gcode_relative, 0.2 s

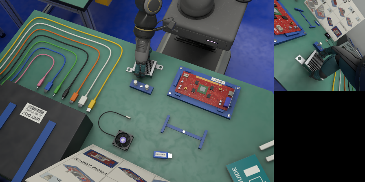R 437 -57 17, 0 0 -100, 100 9 0, 53, tips 13 7 105, 20 72 105, 5 72 105. Base. Camera 845 165 801, -36 -24 -90, -41 91 -8

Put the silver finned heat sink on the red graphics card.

G91 G1 X0.4 Y0.3 Z4.4 A0.0 B0.0 C0.0 S37.7
